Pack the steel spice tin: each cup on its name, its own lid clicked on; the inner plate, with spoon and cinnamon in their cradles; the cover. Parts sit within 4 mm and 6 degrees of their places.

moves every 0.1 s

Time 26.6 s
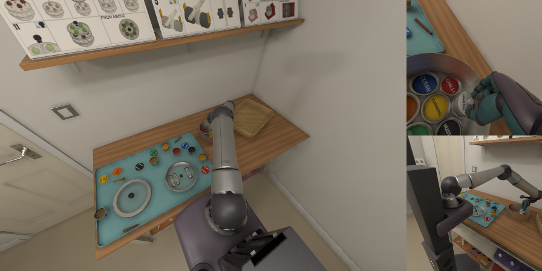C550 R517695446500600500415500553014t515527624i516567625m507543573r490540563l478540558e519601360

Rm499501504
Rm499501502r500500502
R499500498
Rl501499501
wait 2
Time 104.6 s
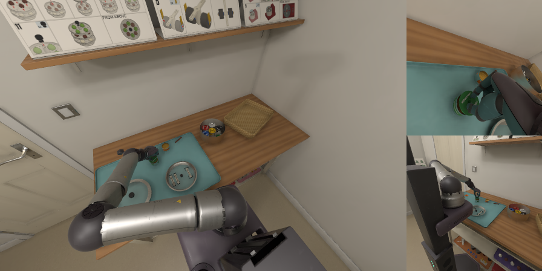C550 R416693364500600500521500598002t515535624i516561626m507544567r490542559l478541553e433599261

R501517500
R502514500
R502512500
R502511499t501505498l500499500
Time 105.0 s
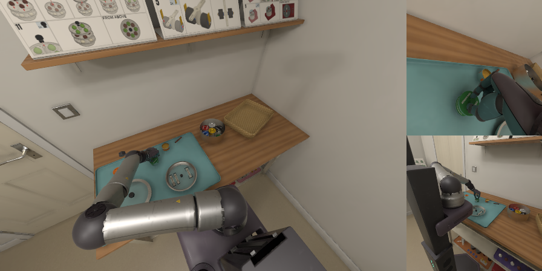C550 R415697365500600501520499598002t515535624i516560625m507544567r490542559l478541553e432602262

R501509499t501506498i500495498m500500499
R501500499t501508498i501493498r499500499l500500499
R501489499t501509497i501492497m500501498r499501498
R501473499t501510497i501490497m500501498l501501498
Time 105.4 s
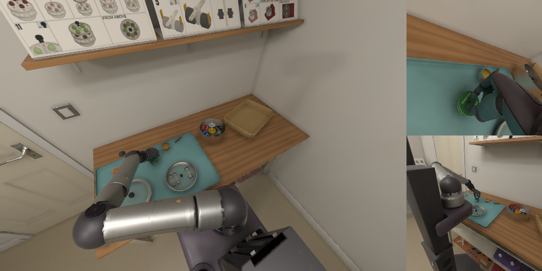C550 R415696364500600500521500598002t515535624i516560625m507544566r490542558l478541553e432601262

R501458499t501510497i502489497m500501498r500501498
R502452499t501507498i501493498m500500498l500501499
R503456499t501504499i501496499m500499500r501500500
R502469500t500505499i500495499r500499501l500500501
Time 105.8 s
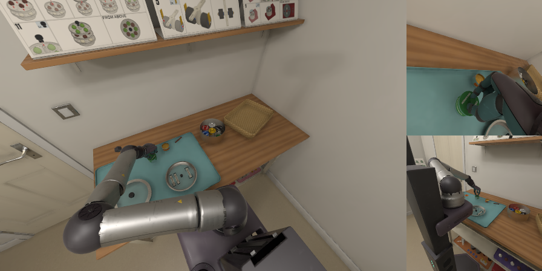C550 R415684364500600500521500598002t515535624i516560625m507545564r490543556l478542551e435593260

Rt501506498i501493498
Rt500508498i501492497l501500500
Rt501509498i502491497m500501499r500501499
Rt501510497i502490497l500500499
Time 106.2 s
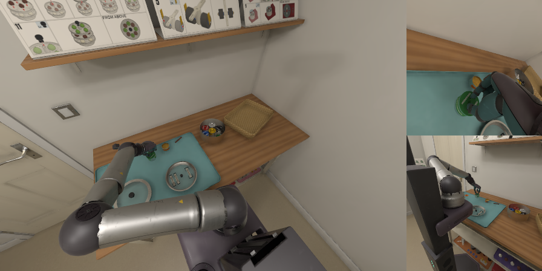C550 R415680364500600500521500598002t515535624i516559625m507544564r490542557l478542552e436590259

Rt501511497
Rt501511496i501489496
hold
R503499500
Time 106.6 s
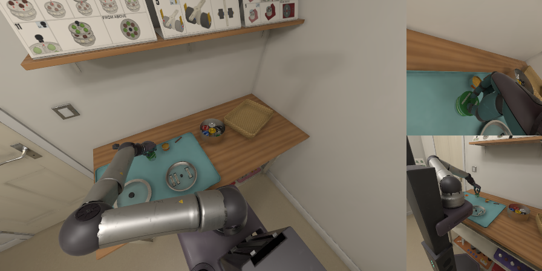C550 R415680364500600500521500598002t515535624i516559625m507545563r490543556l478542551e436590259

R514498506e500498503
R527496512
R543495521500501500500
R554494526
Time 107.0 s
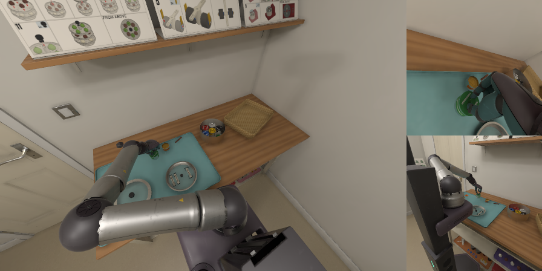C550 R421679367500600500521500598002t515535624i516559625m507545563r490543556l478541551e436588262

R562493530
R565493532
R566493532500501500500
R566493532
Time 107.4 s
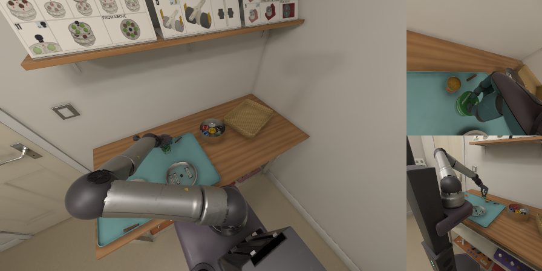C550 R440677377500600500521500598002t515535624i516559625m507545563r490543556l478541551e440577275

R566493532
R566493532500501500500
R566493532
R567493532
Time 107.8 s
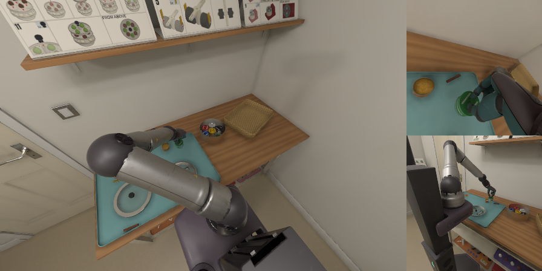C550 R458676385500600499522500597002t515535624i516559625m507545563r490543556l478541551e449565294

R566493532501501500500
R567493532
R566493532
R566494532500501500500
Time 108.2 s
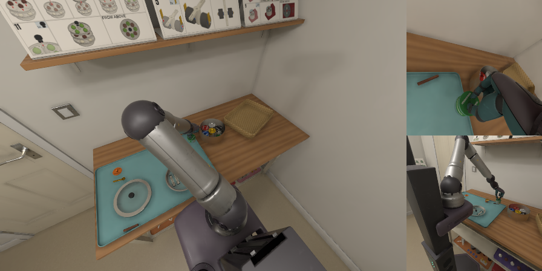C550 R478674395500600500523500597002t515535624i516559625m507545563r490543556l478541551e465556311

R566495533
R566497533
R567498533
R567499532501501500500
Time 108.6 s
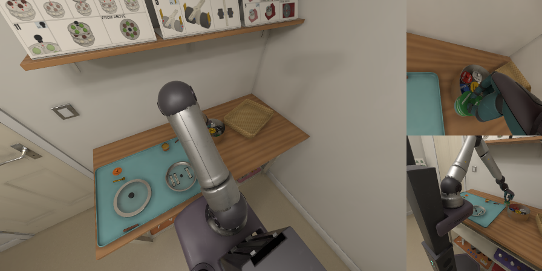C550 R501673407500600499524500597002t515535624i516559625m507545563r490543556l478541551e484553325

R567499532
R565500531
R561500529500501501500
R553500525
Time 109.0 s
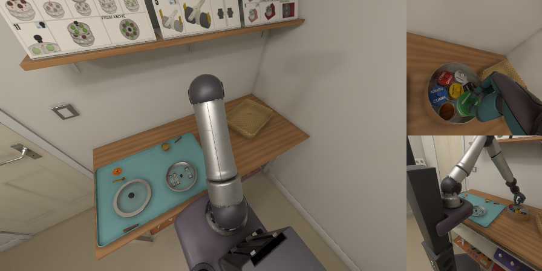C550 R521673417500600500525500597002t515535624i516559625m507545563r490543556l478541551e503554334

R537499517
hold
hold
hold
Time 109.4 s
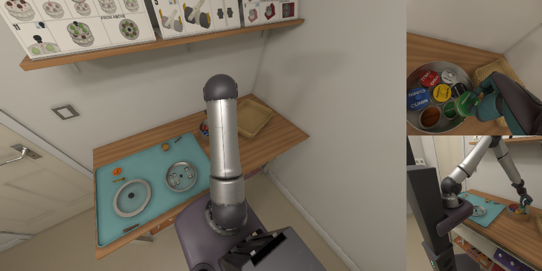C550 R530674421500600499525501597002t515535624i516559625m507545563r490543556l478541551e511556337

hold
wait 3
R499499498
hold
hold
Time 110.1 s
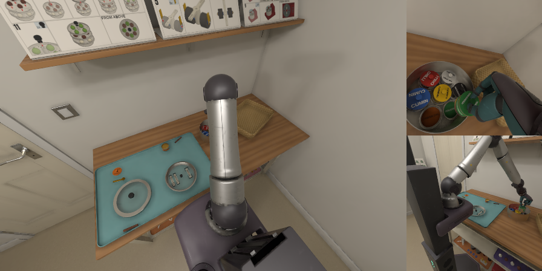C550 R530674421500600500525500597002t515535624i516559625m507545563r490543556l478541551e511555337

hold
hold
R500513499
R500528499
R500544499
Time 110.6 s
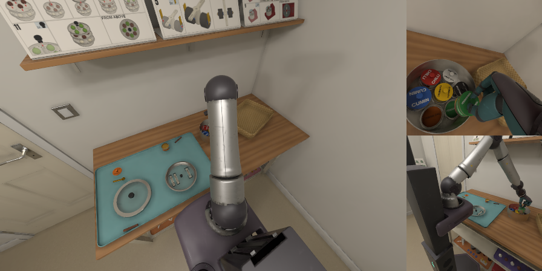C550 R529678421500600500525500597002t515535624i516559625m507545563r490543556l478541551e512557339

R501551499
R500547499
R501538499
R500527499
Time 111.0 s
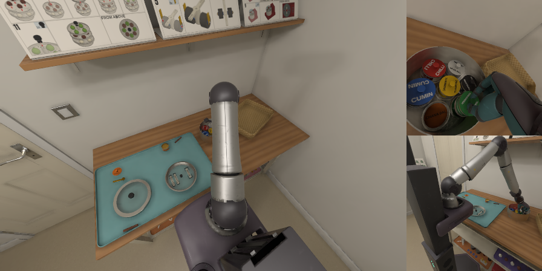C550 R530693421500600500525501597002t515535624i516559625m507545563r490543556l478541551e516566346

R500520499
R500513498
hold
hold
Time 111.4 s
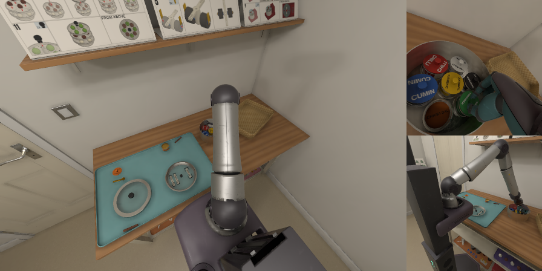C550 R529697421500600500525500597002t515535624i516559625m507545563r490543556l478541551e517570348

hold
R500498499t501509498i501492498
R500496499t500503499i500497499
R500495499t500499500i500501500
Rt500497500i500503500
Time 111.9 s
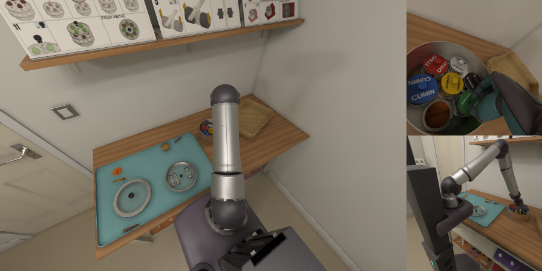C550 R529696421500600500525500597004t514534624i516560625m507545563r490543556l478541551e517569348

Rt500495500i500505500
Rt500493500i499506500m500498503r500499502l500499501
Rm500499503r500497504l501498505
Rt501497500m499499508r500498506l501499504
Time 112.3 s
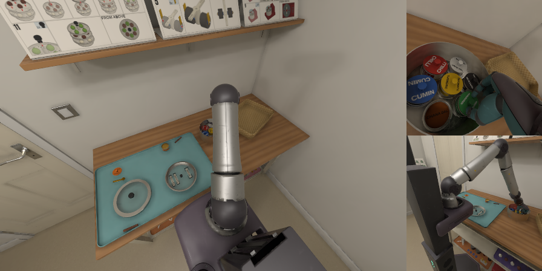C550 R529695421500600500525500597013t514527624i515566625m507544566r490541559l478540554e517569348

R500497499r500499504
R500484499m500500504r500500502l500500502
R498468498m500500502r500500502
R487455493500498500500m500500502r500500502l500500502
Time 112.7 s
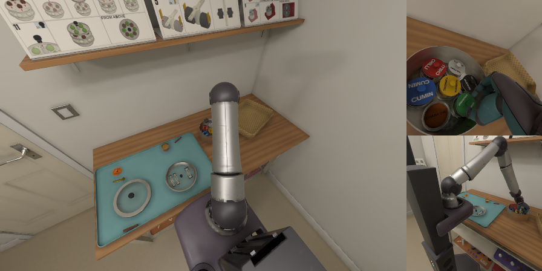C550 R529690421500600500525500597014t515527624i515567625m506543571r490540563l478540557e516566346

R472452487500496500500r500500502
R454463479500492500500m500500502r500500502l500500502
R440478473500489500500m500501502r500500502
R432491469500487500500
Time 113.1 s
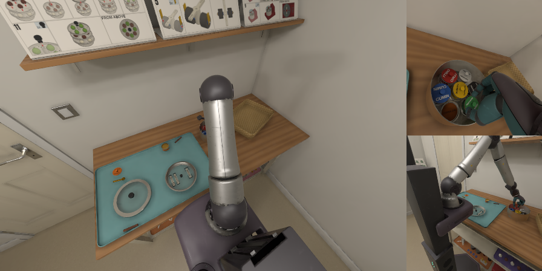C550 R515679415500600500517500599014t515527624i515567625m506543574r490540565l478540559e508556338

R430497468500486500500
R429499468500486500500l501499501
R429501468500486500500e471493484
R428502468500486500500e470496484
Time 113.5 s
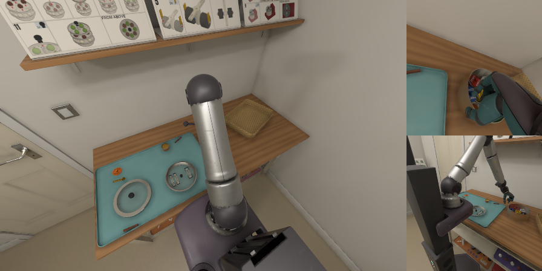C550 R493679406500600500502500600014t515527624i515567625m506544574r490540566l479539560e499553332

R429504468500486500500
R429505468500486500500
R429505468500486500500
R429506468500486500500
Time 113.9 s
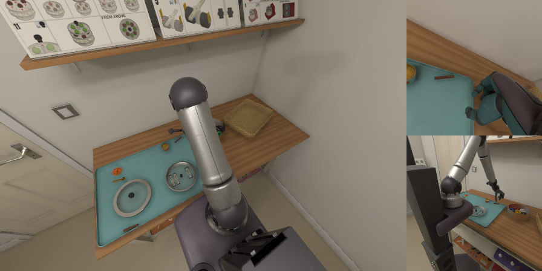C550 R471681396500600500487500599014t515527624i515567625m506544574r490540566l479539560e489552327

R429506468500486500500
R429507468500486500500
R429507468500486501500
R429507468500486501500
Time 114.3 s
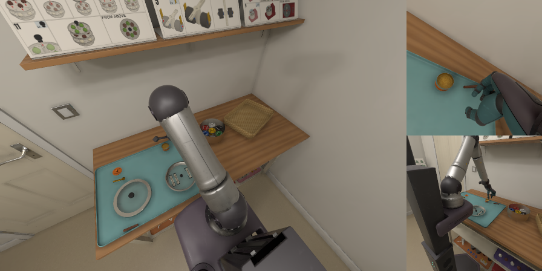C550 R448683387500600500472500596014t515527624i515567625m506544574r490540566l479539560e476554321

R430506468500486501500
R430507468500486500500
R429506468500485500500
R429507468500485500500
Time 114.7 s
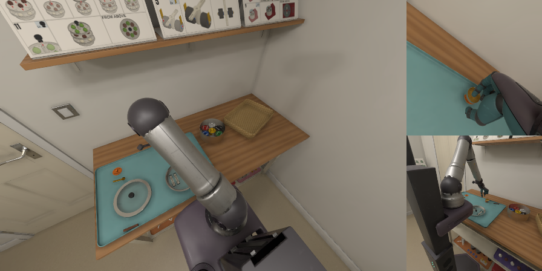C550 R426685377500600500457500590014t515527624i515567625m506544574r490540566l479539560e465558313

R429506468500486500500
R430507468500486501500
R430506468500486501500
R430506468500486501500
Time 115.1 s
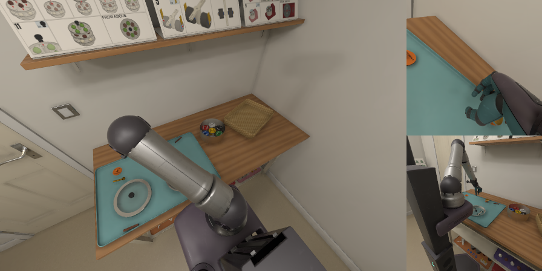C550 R404688368500600500444500583014t515527624i515567625m506544574r490540566l479539560e454564304

R430506468500486500500
R430506468500486500500
R429506468500486500500
R430506468500486501500
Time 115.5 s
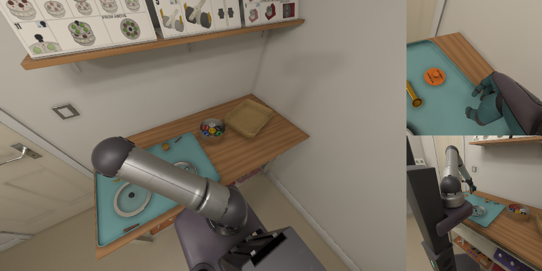C550 R381690358501600500432501574014t515527624i515567625m506544574r490540566l479539560e444574295

R431507468500486501500e476539476
R436506470500487501500
R444505474500488501500
R462503481
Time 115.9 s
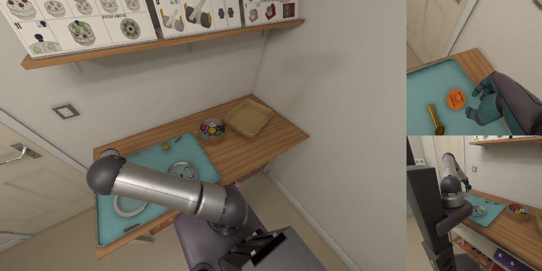C550 R363692351500600500424500564014t515527624i515567625m506544574r490540566l479539560e437585288

R480501489
hold
R499499499
hold
hold
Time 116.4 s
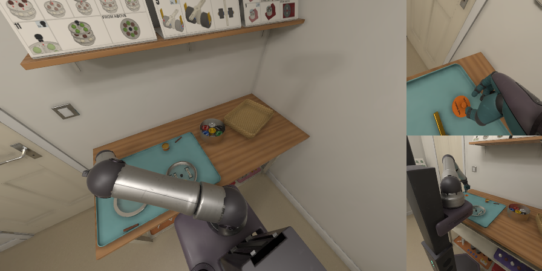C550 R358692348500600500421500562014t515527624i515567625m506544574r490540566l479539560e436588287

R501512501
R501524502
R502533502
R502533501
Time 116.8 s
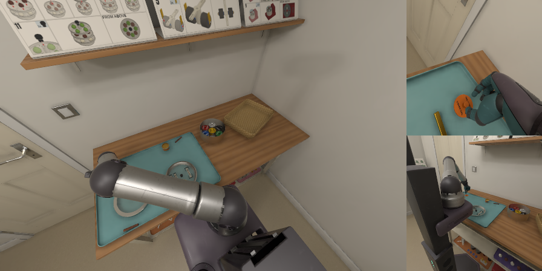C550 R357698348500600500421500562014t515527624i515567625m506544574r490540566l479539560e435592289

R502523500
hold
hold
Rt500504500i501495500
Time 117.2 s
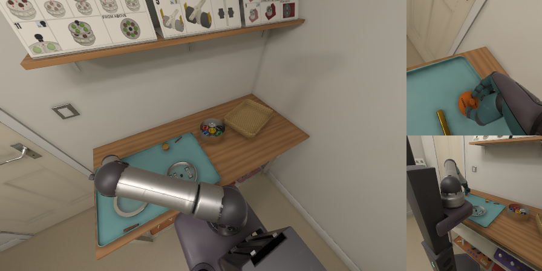C550 R358704348500600500421500562014t515527624i515567625m506544574r490540566l479539560e434596290

hold
Rt500504500
Rt500504500i500495500
hold
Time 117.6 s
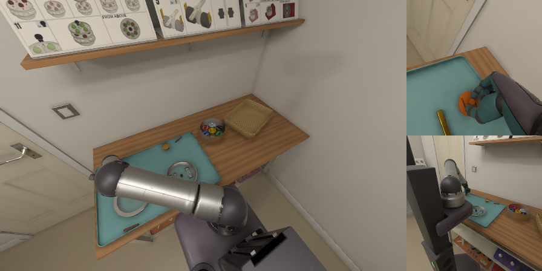C550 R358704349500600500421500562007t515531624i516562625m506544574r490540566l479539560e434596290

Rt500504500i500495500
Rt500504500i501495500
Rt500499500
Rt500504499i501495499l500500499
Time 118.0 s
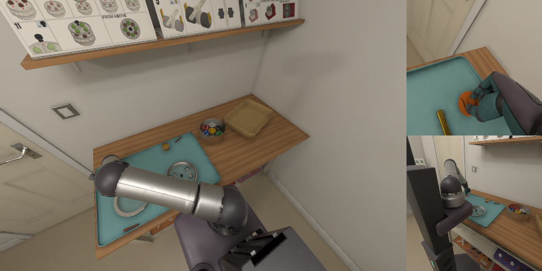C550 R358704349500600500421500562004t515532625i516559626m506544574r490540566l479539560e434596290

Rt500509497i501492497m500500497r500500498l500500498
Rt501513496i501490496r500500497l501500497
Rm500500497
Rt501511497m500500497r500500497l501501497
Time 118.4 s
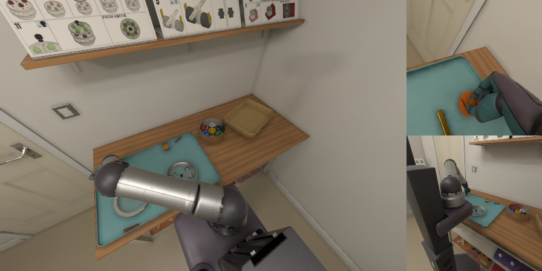C550 R358704349500600500421500562003t515533624i516558625m506544571r490540563l479539557e434596290

Rt501507498i501494498m500500497r500500497
Rt501506499i501495499m500500497l500500498
Rm500500497r500501498l500501498
hold
